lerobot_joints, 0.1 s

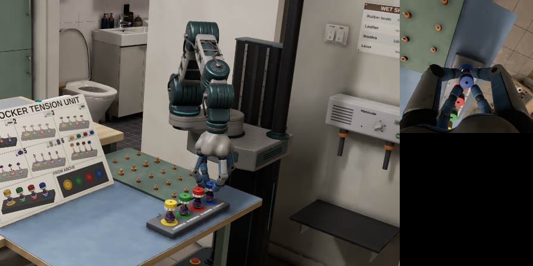R joints 31 -80 29 93 0 57 -15, 476 234 85, 0 0 -100, 43 90 0, 37, tips 0 -28 157, 28 0 157, 0 28 158, -28 0 158. Torso joints 587. Base. Camera 1753 1059 722, -78 -54 -31, -59 80 9
{"j1.pos": 30.6, "j2.pos": -79.8, "j3.pos": 29.2, "j4.pos": 93.4, "j5.pos": -0.4, "j6.pos": 57.4, "j7.pos": -14.8, "grip.pos": 23, "thumb_x.pos": 0.0, "thumb_y.pos": -28.1, "thumb_z.pos": 157.3, "index_x.pos": 28.4, "index_y.pos": 0.0, "index_z.pos": 157.4, "middle_x.pos": 0.0, "middle_y.pos": 27.9, "middle_z.pos": 157.9, "ring_x.pos": -28.4, "ring_y.pos": 0.0, "ring_z.pos": 157.7, "t1.pos": 587.1, "forward.pos": 0.0, "left.pos": 0.0, "turn_left.pos": 0.0}

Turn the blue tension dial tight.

{"j1.pos": 30.4, "j2.pos": -79.7, "j3.pos": 29.2, "j4.pos": 93.4, "j5.pos": -0.4, "j6.pos": 57.5, "j7.pos": -42.7, "grip.pos": 23, "thumb_x.pos": 0.0, "thumb_y.pos": -27.5, "thumb_z.pos": 157.4, "index_x.pos": 28.1, "index_y.pos": 0.0, "index_z.pos": 157.5, "middle_x.pos": 0.0, "middle_y.pos": 27.6, "middle_z.pos": 157.7, "ring_x.pos": -28.0, "ring_y.pos": 0.0, "ring_z.pos": 157.5, "t1.pos": 587.1, "forward.pos": 0.0, "left.pos": 0.0, "turn_left.pos": 0.0}
